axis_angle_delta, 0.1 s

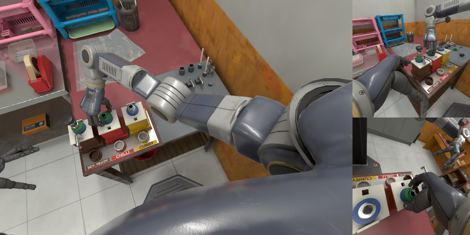R 475 131 150, 0 -1 -100, -71 70 0, 48, tips 15 15 124, 24 78 125, 6 78 125, -10 40 66, -22 39 59. L 349 374 192, 4 -61 -79, -92 28 -26, 96, tips 15 12 123, 21 -106 124, 4 -106 125, -13 -107 122, -28 -104 102. Base. Head -22 64. Camera 91 -21 763, 40 -16 -90, -37 -93 0

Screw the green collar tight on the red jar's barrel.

right position: 0.0 0.0 0.0; rotation: -0.04 0.03 1.00 0.5; gripper: 4.6; thumb: 0.0 0.3 0.0; index: 0.0 -0.2 0.0; middle: 0.0 -0.2 0.0; ring: 0.0 0.0 0.0; little: 0.0 0.0 0.0
left position: 0.0 0.0 0.0
